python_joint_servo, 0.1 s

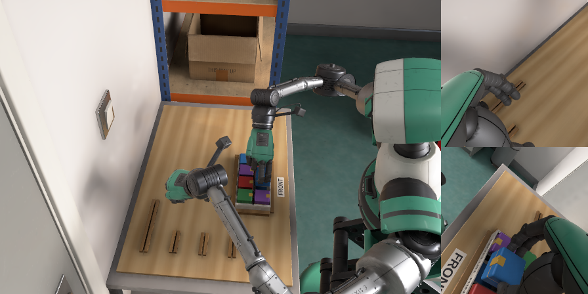R joints 77 52 -59 118 104 -76 -37, 409 -73 96, 1 0 -100, -14 99 0, 40, tips 15 18 124, 24 73 125, 7 73 125, -10 43 56, -22 42 50. L joints 106 54 -80 102 91 -65 41, 565 118 182, -15 -32 -93, -96 26 6, 60, tips 15 -9 124, 24 -84 126, 6 -84 126, -10 -40 66, -21 -39 59. Torso joints 181. Base. Camera 345 778 1016, 16 -70 -70, -97 -23 1
right.servo_j([1.347, 0.909, -1.031, 2.058, 1.808, -1.333, -0.651])
right.gripper.move(0.040)
right.move_thumb(0.015, 0.018, 0.124)
right.move_index(0.024, 0.073, 0.125)
right.move_middle(0.007, 0.073, 0.125)
right.move_ring(-0.010, 0.043, 0.056)
right.move_little(-0.022, 0.042, 0.050)
left.servo_j([1.844, 0.947, -1.388, 1.777, 1.584, -1.127, 0.717])
left.gripper.move(0.060)
left.move_thumb(0.015, -0.009, 0.124)
left.move_index(0.024, -0.084, 0.126)
left.move_middle(0.006, -0.084, 0.126)
left.move_ring(-0.010, -0.040, 0.066)
left.move_little(-0.021, -0.039, 0.059)
torso.move(0.181)
base.move(0.000, 0.000, 0.000)

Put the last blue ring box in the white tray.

right.servo_j([1.348, 0.902, -1.030, 2.049, 1.815, -1.339, -0.655])
right.gripper.move(0.025)
right.move_thumb(0.016, 0.030, 0.123)
right.move_index(0.024, 0.067, 0.124)
right.move_middle(0.006, 0.067, 0.123)
right.move_little(-0.021, 0.041, 0.051)
left.servo_j([1.844, 0.948, -1.388, 1.777, 1.584, -1.126, 0.716])
